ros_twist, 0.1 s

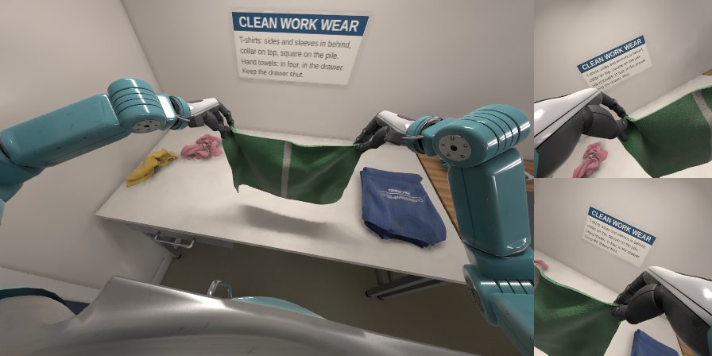R 500 -161 1237, 25 34 -91, 97 -1 26, 0, tips 15 38 125, 21 50 125, 3 49 127. L 490 196 1237, 24 -34 -91, -97 1 -26, 0, tips 16 -58 118, 22 -68 124, 5 -37 120. Base. Head 10 50. Camera 99 13 1536, 63 11 -77, 18 -98 0

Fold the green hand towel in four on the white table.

right_twist: {linear: {x: 0.000, y: 0.000, z: 0.000}, angular: {x: 0.00, y: 0.00, z: 0.00}}
right_gripper: {position: 0.000}
right_thumb: {thumb_x: 0.000, thumb_y: 0.000, thumb_z: 0.000}
right_index: {index_x: 0.000, index_y: 0.000, index_z: 0.000}
right_middle: {middle_x: 0.000, middle_y: 0.000, middle_z: 0.000}
left_twist: {linear: {x: 0.000, y: 0.000, z: 0.000}, angular: {x: 0.00, y: 0.00, z: 0.00}}
left_gripper: {position: 0.000}
left_thumb: {thumb_x: 0.000, thumb_y: 0.000, thumb_z: 0.000}
left_index: {index_x: 0.000, index_y: 0.000, index_z: 0.000}
left_middle: {middle_x: 0.000, middle_y: 0.000, middle_z: 0.000}
cmd_vel: {linear: {x: 0.000, y: 0.000}, angular: {z: 0.00}}
head: {pan: 0.00, tilt: 0.00}
